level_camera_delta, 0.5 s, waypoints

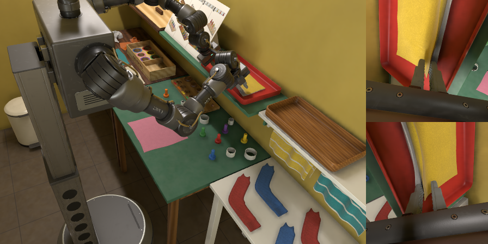R 308 753 1114, 52 81 28, 71 -59 38, 17. L 207 752 1297, 52 81 28, -71 59 -38, 11. Base. Camera 1155, 3 66 75, 100 -5 0

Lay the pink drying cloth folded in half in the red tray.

R492489496500500500500 L493489496500500500507 B500500500
